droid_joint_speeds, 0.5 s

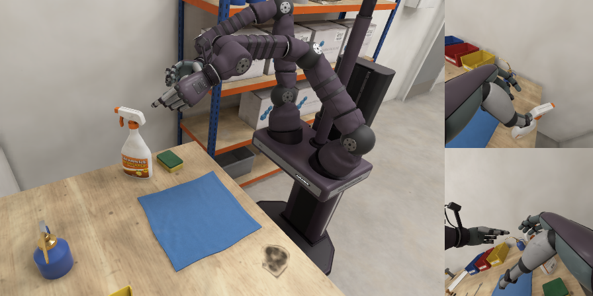R joints 25 -7 0 120 94 53 -60, 528 -217 320, 40 89 -23, 90 -33 28, 114, tips 15 -24 137, 21 109 141, 4 109 141, -13 110 136, -28 111 118. L joints -84 69 -90 81 60 34 53, 683 -119 335, 49 -62 -61, -79 -62 0, 35, tips 15 -6 140, 15 -78 141, 7 -35 80, -9 -32 70, -22 -32 62. Torso joints 520. Camera 1000 601 737, -50 -64 -59, -82 56 10

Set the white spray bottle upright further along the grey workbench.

done
